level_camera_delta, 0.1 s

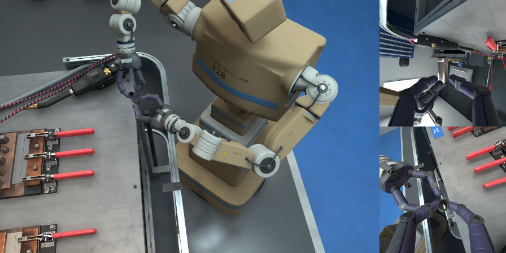R -185 983 696, 7 80 -59, -96 22 17, 13, tips 0 -14 145, 0 16 146. L -158 1001 672, -74 20 64, -63 15 -77, 21, tips 0 21 145, 0 -17 144. Camera 1163, 1 87 50, 100 -2 0

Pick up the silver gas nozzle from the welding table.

R500500500500500500487t500531481i500455469 L486503510500500500514t500506502i500491502
